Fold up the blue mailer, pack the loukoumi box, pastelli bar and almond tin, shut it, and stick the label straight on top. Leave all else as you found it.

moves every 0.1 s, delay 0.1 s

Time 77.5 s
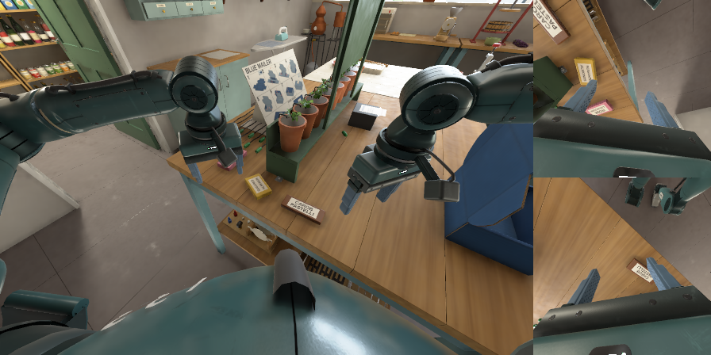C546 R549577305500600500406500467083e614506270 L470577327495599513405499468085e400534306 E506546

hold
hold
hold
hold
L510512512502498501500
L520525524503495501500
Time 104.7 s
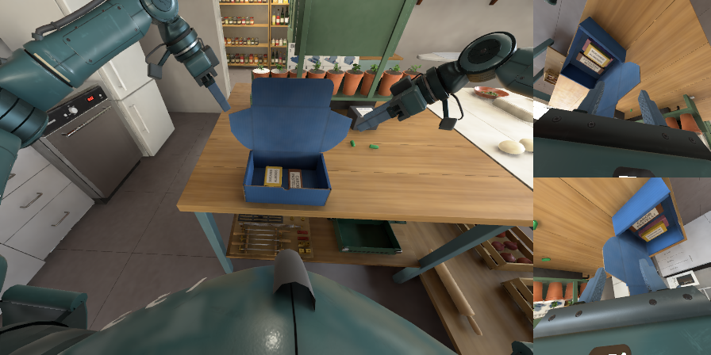C546 R563561362441574530451497413059e616528276 L469553372540591512466503594060e407529310 E506546

R504506518501478501500 L499507515500522500500
R503505513501484501500 L499506510500516499500
R503503511501486500500 L499504508501513500500
R503503512500487499500 L499503509501513500500
R502503509500491500500 L499503507500510500500
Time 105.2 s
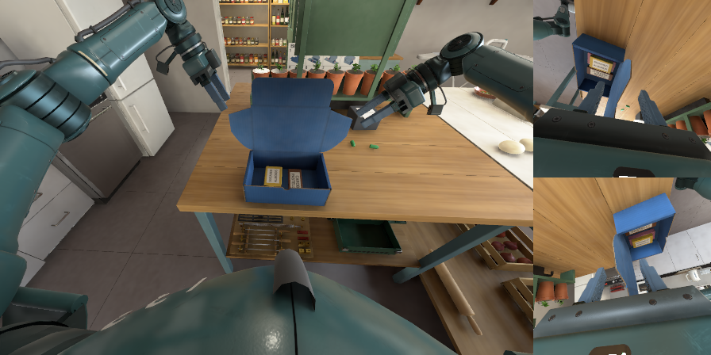C546 R565564371432573507487497401059e597531294 L469556379542591497501503600060e420528315 E506546

R500502504500496500500
L500500500
hold
hold
hold
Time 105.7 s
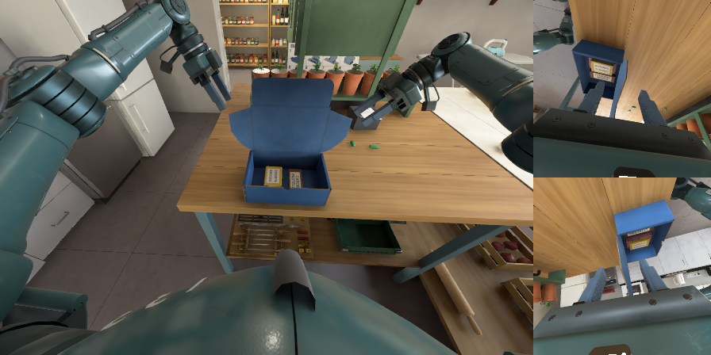C546 R565564372432573503493497400059e593531296 L469556380542591494507503600060e422528315 E506546

R491510500501500500496 L506512499501500500495
R481520500501500500492 L512525498501500500492
R478524501500500500492e505508496 L514530498
R480522501500501500492 L513527498500500500492e498511500
R488513500500500500492 L508517498
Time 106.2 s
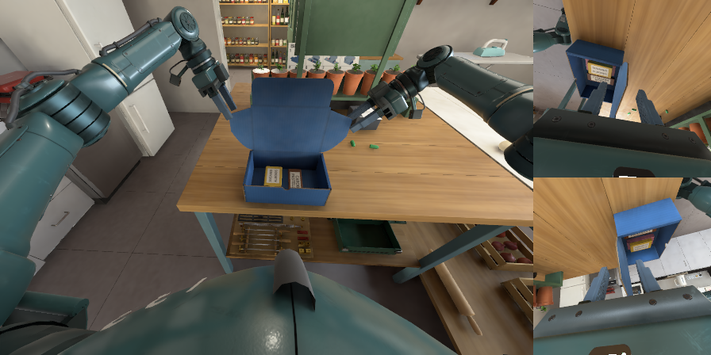C546 R558572372432573503493498400044e596534295 L474566379542591495507502600048e420534315 E506546

R497504500500500500500 L502505499500500500496
hold
R500500500500500500492 L500499500500500500492
hold
R500500500500500500492 L500500500500500500492
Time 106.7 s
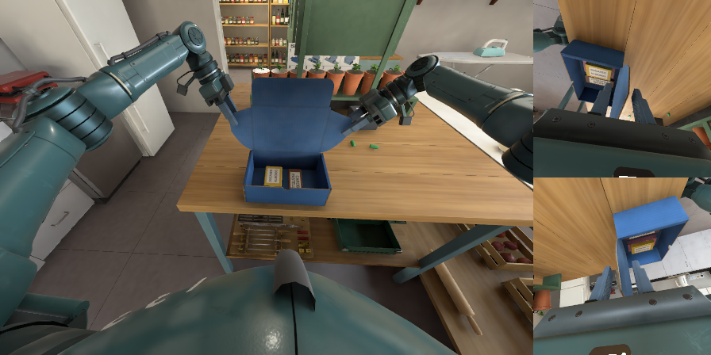C546 R556575372432573503492498400031e595535295 L475569379542591495507502600032e420535315 E506546

hold
R500500500500500500492 L500500500500500500492
hold
R500500500500500500493 L500500500500500500493
hold
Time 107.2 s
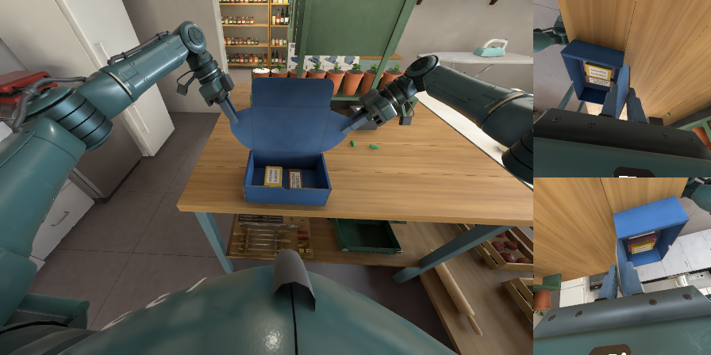C546 R556575372432573503492498400011e595535295 L475569379542591495507502600012e420535315 E506546

R500500500500500500497 L500500500500500500497
hold
R499500500500500500497 L500500501500500500497
hold
hold
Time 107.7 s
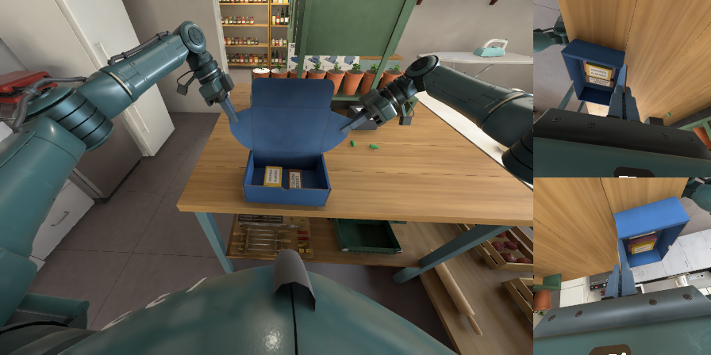C546 R556575372432573504492498400002e595535295 L475569379542591494507503600002e420535315 E506546

hold
R499500497500509499500 L501500496501490500500
R498500493500519499500 L502500493501481500500
R497500489500522499500 L502500491501478500500
R496500490500522499500 L503500491500478499500
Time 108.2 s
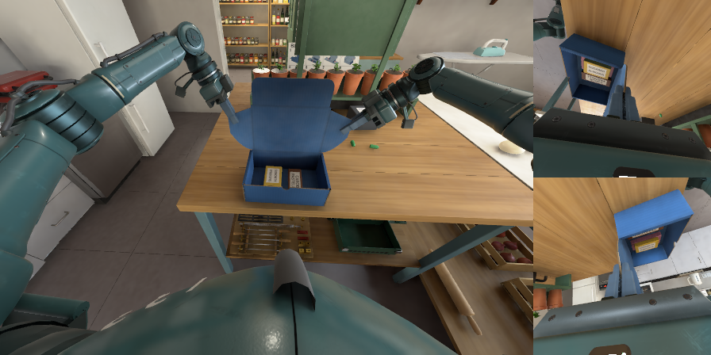C546 R556575371434573517473498404002e608534286 L475569377541591503489502599002e412536313 E506546

R494500490499522500500 L503500491500477499500
R493501491499522500500e516487481 L504500492500477499500
R493501491499523499500e511482484 L505500492500477499500
R492501491499523499500e507481487 L506500492501477500500e491494495
R492501492500522499500e502480492 L506500492501477500500e493493497
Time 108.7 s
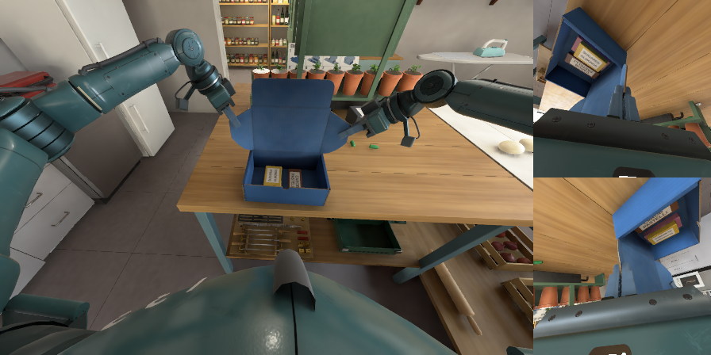C546 R553574366449573545434500425002e617526274 L476569372536591521447501585002e404535309 E506546

R492502493500521500500e497477497 L506500493501478499500
R491502494500522500500e493477501 L507500494502478499500
R491503495501522500500e491483505 L507500494502477499500
R491503496502522500500 L508501495503478499500
R491504497502522500500 L508501495504478499500
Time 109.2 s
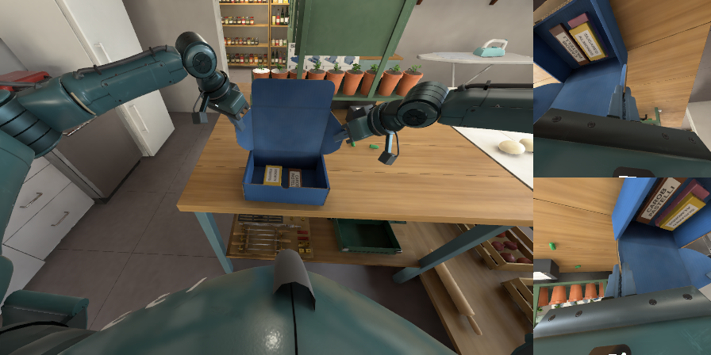C546 R549575362472571564409501459002e614516275 L480570368523590537416499554002e405533309 E506546

R491504499503522501500 L508502496504478498500
R491504500504522501500 L509502497505478497500
R491505501505522502500 L509502498506478497500
R491505502506521502500 L509503498507479497500
R491505501507521503500e474505523 L509504497507480496500e513499507
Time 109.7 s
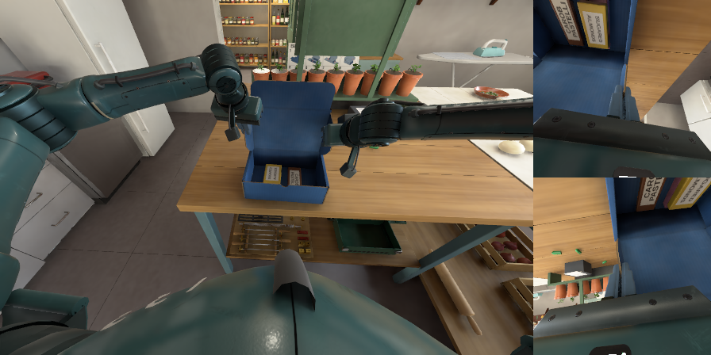C546 R543576361501564577400501501002e605519286 L485571366507585552401499514002e412533312 E506546

R492506501508520503500e472507523 L508505497509481496500
R496510501513513502500e481514517 L505508495514488496500
R499514499519504500500e490521511 L502513493520496497500
R501517497522500498500e493525509 L499516492522500498500
R502517498522499497500 L499517493522502499500
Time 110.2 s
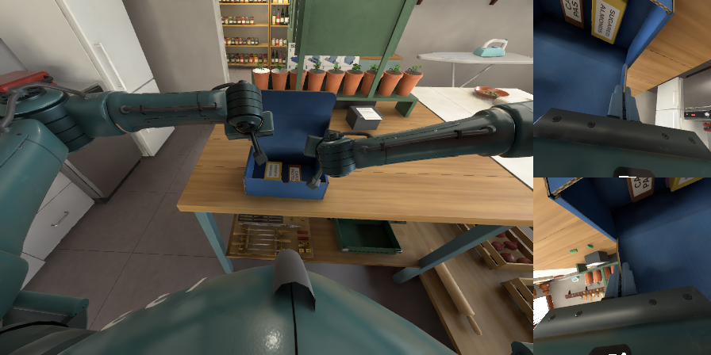C546 R540581360518541589403493523002e596527294 L487576363498567574401506492002e413537313 E506546

R502517498520497496500 L498516493520504500500
R503515497517496496500 L498514493517505501510
R502509497510498497500e504524498 L498508495510505502509e497509497
R501504499 L499503498502504503515e495499498
L499501500500503503500
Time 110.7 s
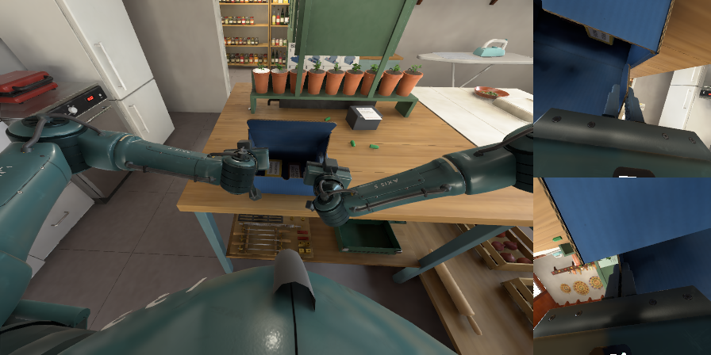C546 R541588358515512598401493516002e595540295 L486584360503542591400505501012e411544312 E506546

R501501500500499499500 L498500498500503503506
R503501500499496497500e510501494 L496493486499502502500
R505501500499494494500e516503490 L494485473497501501508e492489497
R505501500499494494500e514504490 L486480477491501501500e483481493
R503501500499497496500e510503493 L476478490484501502509e473474484
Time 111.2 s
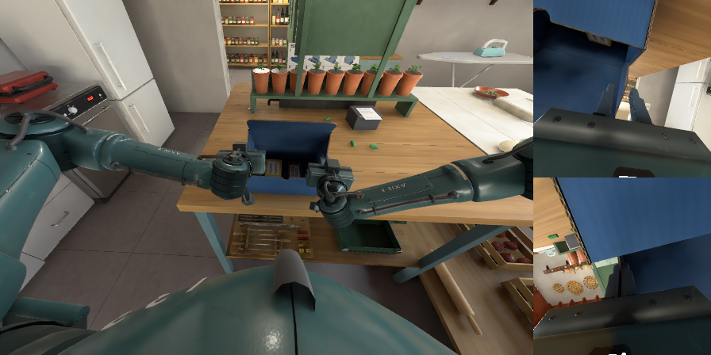C546 R542588358508512599400499508002e601540292 L483579352506545589400502506031e405538309 E506546

R502501500499499499500 L471478500479504504500e467475478
L473476506478508505507e469477476
L483475510481514506500e478477480
L494473511485519506505e488482487
L501472511488523505500
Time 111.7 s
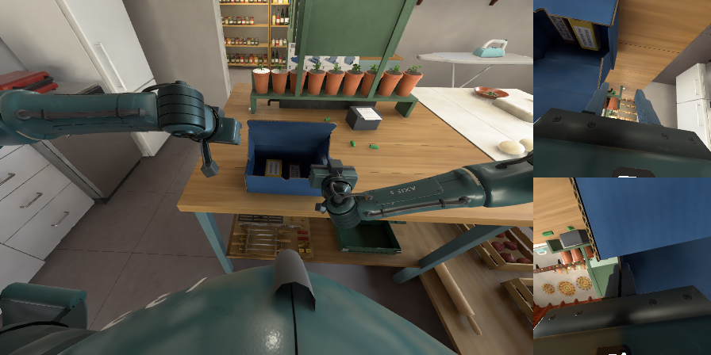C546 R542587358506512599400501506002e602541291 L472565354513574565403497523050e392526299 E506546

L504473511489525505505
R501501500500501500500 L506474511490526506500
L508476510491525508503
L512480509494524509500
L517485507497523511500
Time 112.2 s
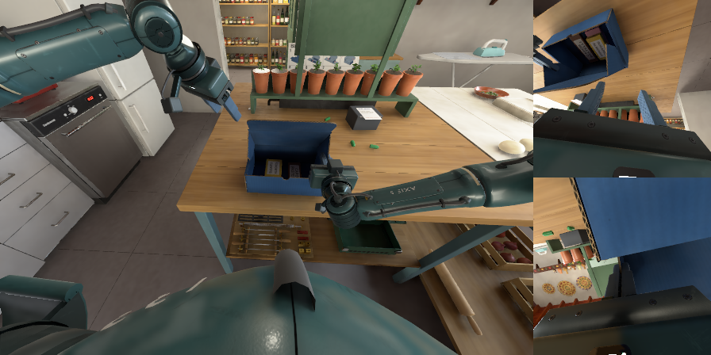C546 R542587358506512599400501506002e602541291 L475551360529588539424496565059e398520302 E506546

L524490506501522513500
R501501500 L530493505505521515504
L535497503508520517500e538483513
L540501502510519517500
L542502502511519517500
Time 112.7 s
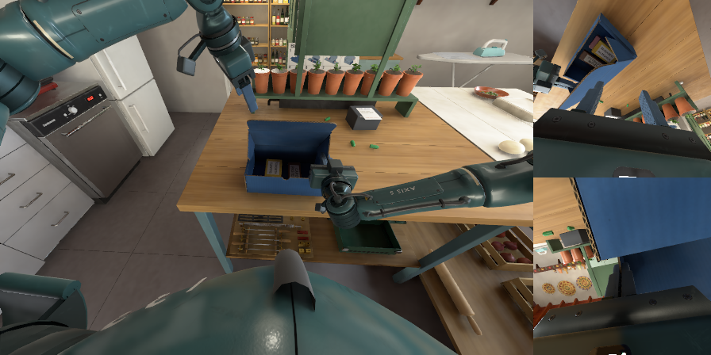C546 R542588358506512599400501506002e602541291 L491547362518592535461474588063e418513311 E506546

L542502503511519517503
L543501503511519517500
L541501503511518517500e545490501
L526501502508512511500e528492499
L509500500
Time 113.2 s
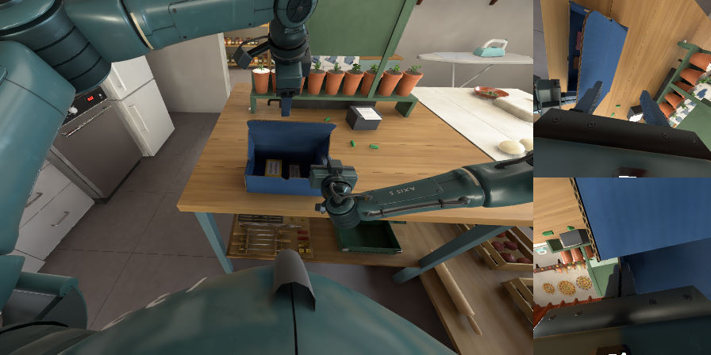C546 R542588358506512599400501506002e602541291 L513548363504587549505451587066e441508313 E506546

hold
hold
L499507493
L497514487500501500500
L497516485502501500500
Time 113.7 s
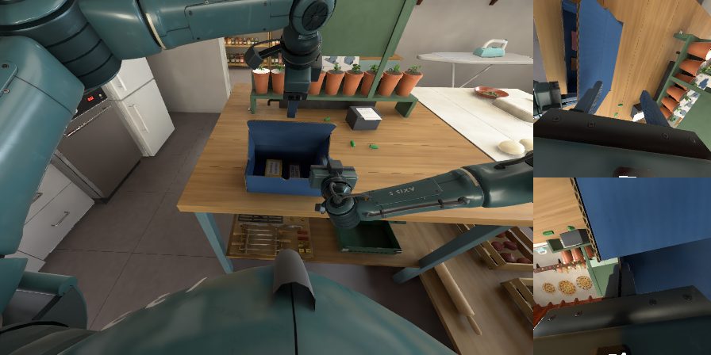C546 R542588358506512599400501506002e602541291 L514550361504586550507450586066e439509313 E506546

L499515485503501499500
L499519488502500500500
L499522491
L500525495497500500500
L500527499494500500500
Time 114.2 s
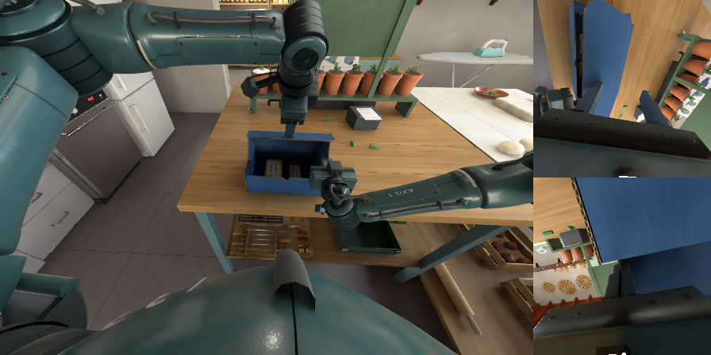C546 R542588358506511599400501506002e602542291 L513558355505584553507446584065e436512314 E506546

L500526502491500501500
L500525504488500502497
L501524506486500502500e510514504
L501522508486500501495e511511503
L501518508488500501500e511512503
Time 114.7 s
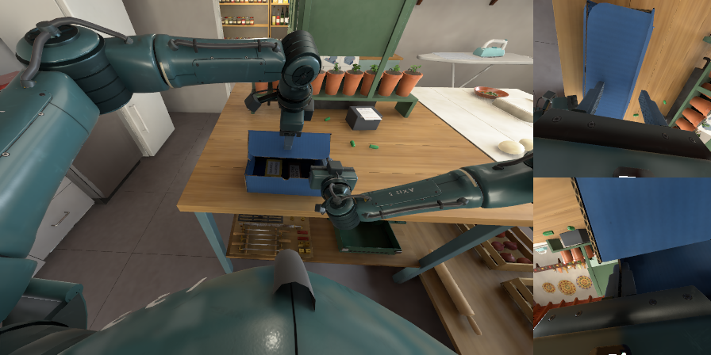C546 R543588358506511599400501506002e602541291 L513570357503594535508465593058e440519316 E506546

L500513507491500501494e508510502
L500509506495500500500
L500508505498500500492
L500507505502500500500
L500508503506500500492
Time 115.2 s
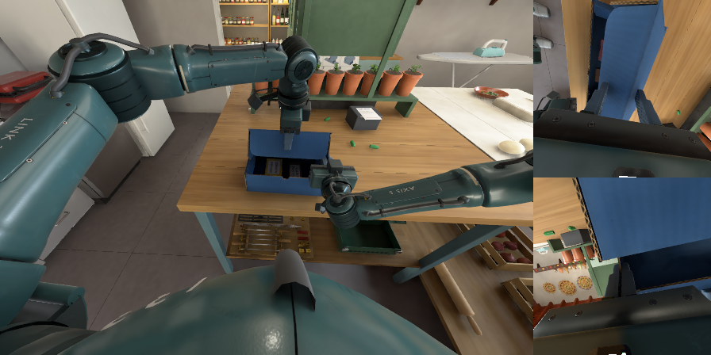C546 R543588358507512599400502507002e602541291 L513574360503597525509475596045e443522317 E506546

L500507503508500500500
R500500500499500501510 L500507502507500500500
R499499500499500501509 L500506502
R499500500499500500519 L500505501500500500500
R499501500499500500500 L500504502
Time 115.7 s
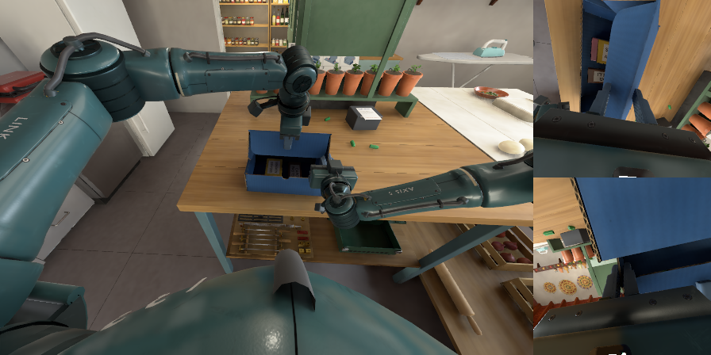C546 R543587358507511599400501507011e602541291 L513575361503593536508464593039e441521317 E506546

R498501498
R495498486500500501500
R493496473e501502499
R493495466500500501500e501506498
R498495467499501501500e509512492
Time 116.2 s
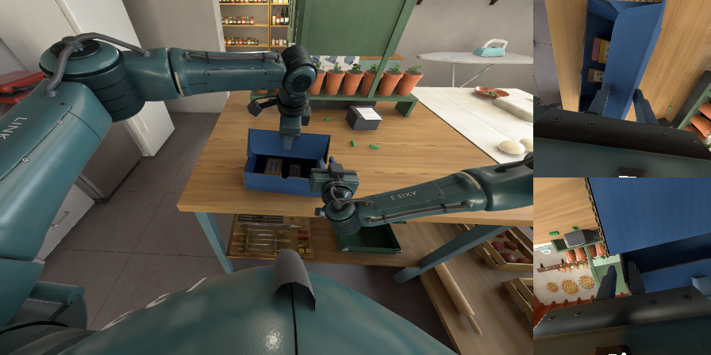C546 R542587351509512599400501509021e602543290 L513575361503593535509464593041e441521317 E506546

R517498480495500501500 L501505502501499499490
R536502496491500501500
R526502501493500501500
L501503501500500500508
hold
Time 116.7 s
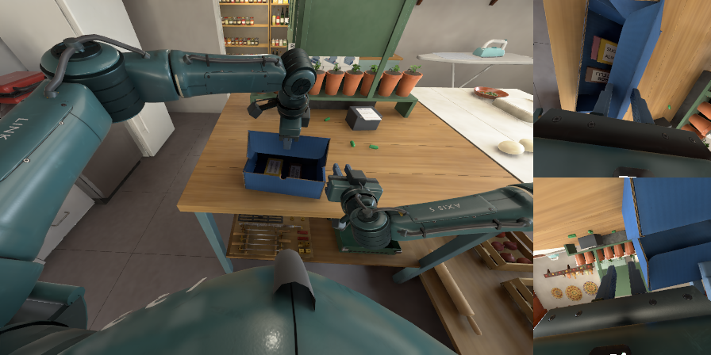C546 R551587344509522597400500509022e613542280 L513576361503593537509463593032e441521317 E506546

R500501501
hold
hold
L500500500
hold
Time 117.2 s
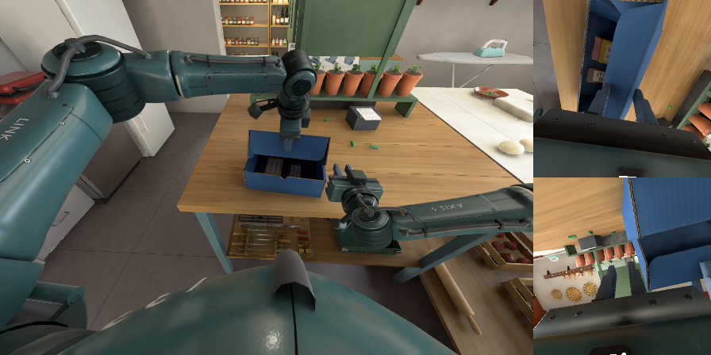C546 R551587344509522597400500509022e613542280 L513576361503593537509463593041e441521317 E506546

R500500500
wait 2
R518499508486500500500 L500510496509500499500
R535499515473500501500 L500518491518499498500
R530496513474500503500e518467473 L500519489518499498500
R518497510480500503500e506473487 L500516492514500498500
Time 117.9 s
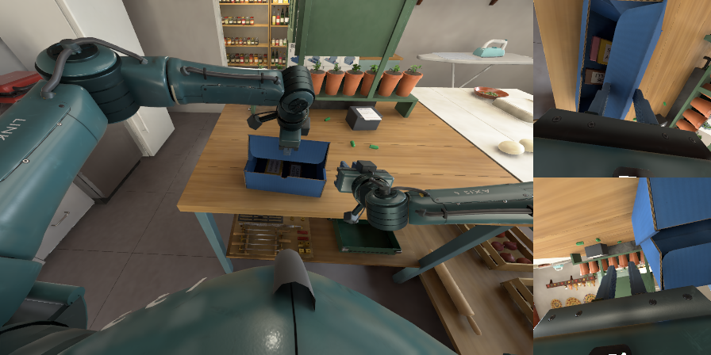C546 R561586348509545589400501510022e620531271 L513581359504585552507448585041e438522317 E506546

R514498509482500502500 L500514494512500499500
R514498508482500502500 L500514494512500499500
R514498508483500502500 L500515495512500499500
R514497508483500501500 L500514495511500499500
R512498506485500501500 L500512496508501499500
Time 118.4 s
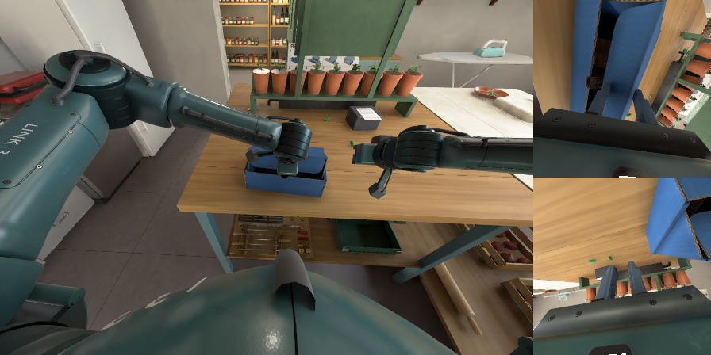C546 R569585353506572569400500509022e620521269 L513588355506570572506428569041e439526318 E506546

R509498505488500502500 L500510496504501499503
R505499503493500501500 L500506495495500500500
Re498495501 L500502495486499502500e498493499
L500499495482499502500
R500500499 L499498494482500502503
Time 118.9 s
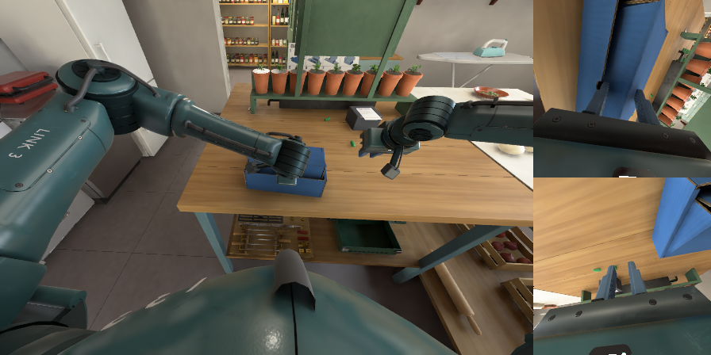C546 R572584355505582557400500509022e618518270 L513591353505575566507434575046e439525317 E506546

L499498494482500501500
L499498495483500501503
L499499494484500502500
L500500494484500502505
L500501494485500501500
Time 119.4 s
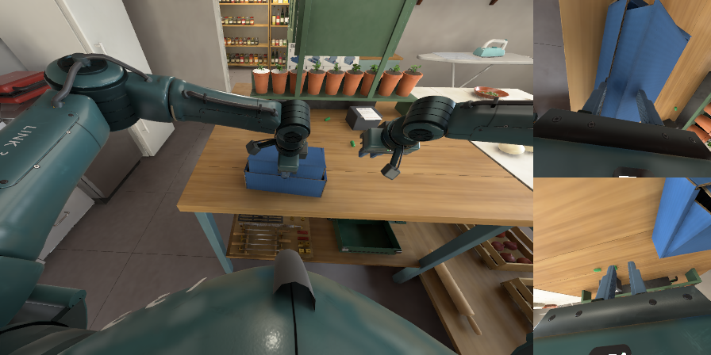C546 R572584355505582557400500509022e619518270 L512590349503593538508462592056e438526317 E506546

L500503495487500501500
L500506496489500501500
L500508496490500501500
L499512496493500500500
L499515497496500500503
